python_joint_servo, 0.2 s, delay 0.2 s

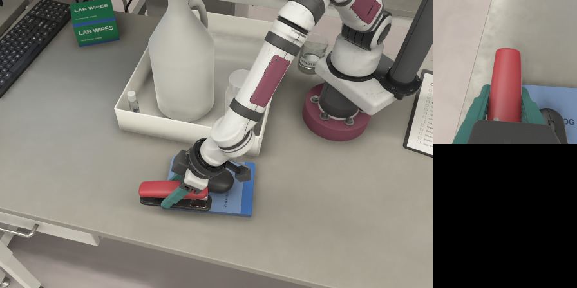R joints -11 40 99 -59 38 85, 505 -2 98, 37 -34 -86, -69 -73 0, 35. Camera 682 401 826, -36 -49 -79, -81 59 0
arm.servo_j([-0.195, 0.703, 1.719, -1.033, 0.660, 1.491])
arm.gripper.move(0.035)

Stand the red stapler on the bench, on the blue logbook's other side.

arm.servo_j([0.024, 0.798, 1.564, -0.946, 0.558, 1.234])
arm.gripper.move(0.024)
